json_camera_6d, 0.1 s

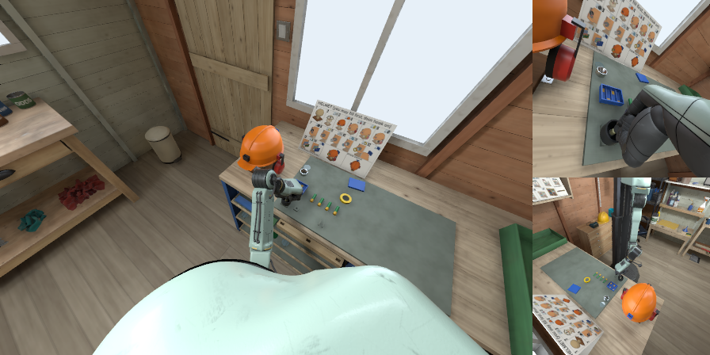R 98 95 833, 0 62 78, 91 -32 25, 0, tips 27 53 96, 23 58 149, 8 52 90, -14 48 80. Base. Head -36 52. Camera 780, 0 -62 -78
{"arm": {"position": [0.098, 0.095, 0.833], "rotation": [-0.412, -0.711, 0.570, 0.911, -0.324, 0.254], "gripper": 0.000, "thumb": [0.027, 0.053, 0.096], "index": [0.023, 0.058, 0.149], "middle": [0.008, 0.052, 0.090], "ring": [-0.014, 0.048, 0.080]}, "base": [0.000, 0.000, 0.000], "head": [-0.626, 0.902]}

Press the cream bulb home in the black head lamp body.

{"arm": {"position": [0.097, 0.102, 0.840], "rotation": [-0.420, -0.708, 0.567, 0.908, -0.330, 0.259], "gripper": 0.000, "thumb": [0.028, 0.053, 0.097], "index": [0.023, 0.058, 0.149], "middle": [0.008, 0.052, 0.090], "ring": [-0.014, 0.048, 0.080]}, "base": [0.000, 0.000, 0.000], "head": [-0.623, 0.902]}
